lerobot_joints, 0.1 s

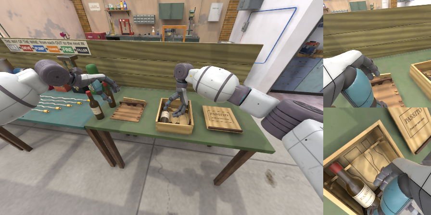R joints 108 23 -77 79 -89 102 -48, 758 27 99, -35 61 -71, 4 -75 -66, 55, tips 22 20 153, 34 95 155, 9 95 155. L joints 66 75 -27 115 77 -53 44, 713 363 221, 12 -45 -88, -99 -5 -11, 72, tips 21 -12 153, 34 -104 155, 9 -104 154. Torso joints 393. Base. Camera 235 12 554, 77 11 -63, 14 -99 0
{"right_j1.pos": 108.0, "right_j2.pos": 22.9, "right_j3.pos": -76.9, "right_j4.pos": 79.2, "right_j5.pos": -89.2, "right_j6.pos": 102.3, "right_j7.pos": -48.2, "right_grip.pos": 46, "right_thumb_x.pos": 22.0, "right_thumb_y.pos": 20.3, "right_thumb_z.pos": 153.2, "right_index_x.pos": 34.2, "right_index_y.pos": 95.2, "right_index_z.pos": 154.9, "right_middle_x.pos": 9.1, "right_middle_y.pos": 95.5, "right_middle_z.pos": 155.1, "left_j1.pos": 65.9, "left_j2.pos": 75.3, "left_j3.pos": -27.2, "left_j4.pos": 114.7, "left_j5.pos": 76.9, "left_j6.pos": -53.4, "left_j7.pos": 43.8, "left_grip.pos": 60, "left_thumb_x.pos": 21.0, "left_thumb_y.pos": -12.0, "left_thumb_z.pos": 153.2, "left_index_x.pos": 33.9, "left_index_y.pos": -103.9, "left_index_z.pos": 154.8, "left_middle_x.pos": 9.1, "left_middle_y.pos": -104.2, "left_middle_z.pos": 154.4, "t1.pos": 392.8, "forward.pos": 0.0, "left.pos": 0.0, "turn_left.pos": 0.0}

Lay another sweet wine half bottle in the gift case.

{"right_j1.pos": 111.8, "right_j2.pos": 25.3, "right_j3.pos": -80.1, "right_j4.pos": 82.2, "right_j5.pos": -87.5, "right_j6.pos": 101.6, "right_j7.pos": -51.2, "right_grip.pos": 46, "right_thumb_x.pos": 21.0, "right_thumb_y.pos": 20.3, "right_thumb_z.pos": 153.2, "right_index_x.pos": 34.2, "right_index_y.pos": 95.5, "right_index_z.pos": 154.9, "right_middle_x.pos": 9.1, "right_middle_y.pos": 96.0, "right_middle_z.pos": 155.0, "left_j1.pos": 63.5, "left_j2.pos": 76.5, "left_j3.pos": -25.1, "left_j4.pos": 107.4, "left_j5.pos": 88.9, "left_j6.pos": -46.8, "left_j7.pos": 37.8, "left_grip.pos": 62, "left_thumb_x.pos": 21.2, "left_thumb_y.pos": -10.7, "left_thumb_z.pos": 153.2, "left_index_x.pos": 33.9, "left_index_y.pos": -104.8, "left_index_z.pos": 154.8, "left_middle_x.pos": 9.0, "left_middle_y.pos": -104.9, "left_middle_z.pos": 154.4, "t1.pos": 392.9, "forward.pos": 0.2, "left.pos": 0.1, "turn_left.pos": 0.0}
